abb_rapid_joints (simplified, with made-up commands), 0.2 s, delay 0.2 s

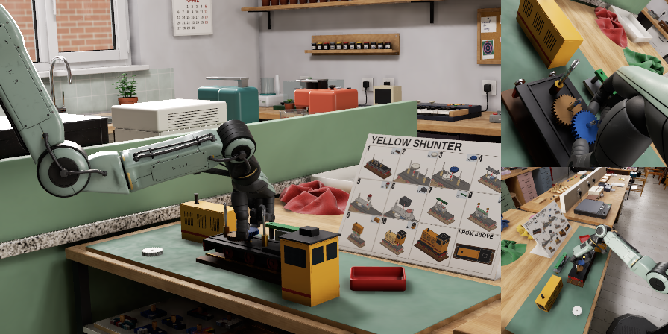R joints 40 15 86 31 -81 -58, 563 -254 80, 0 0 -100, 95 32 0, 22, tips 22 27 129, 23 84 130, 8 52 85, -13 48 75. Torso joints 787. Camera -829 -1331 532, 78 60 -17, 60 -80 -4
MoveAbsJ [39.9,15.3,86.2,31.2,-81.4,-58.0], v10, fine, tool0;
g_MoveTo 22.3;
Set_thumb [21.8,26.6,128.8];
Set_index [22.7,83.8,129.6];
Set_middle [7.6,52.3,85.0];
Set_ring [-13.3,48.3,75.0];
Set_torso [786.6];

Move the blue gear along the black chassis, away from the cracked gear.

MoveAbsJ [40.0,16.4,92.7,30.9,-87.9,-54.2], v150, fine, tool0;
g_MoveTo 6.6;
Set_thumb [22.6,32.4,126.5];
Set_index [23.6,76.1,128.4];
Set_middle [8.7,52.3,79.7];
Set_ring [-13.3,49.4,71.1];
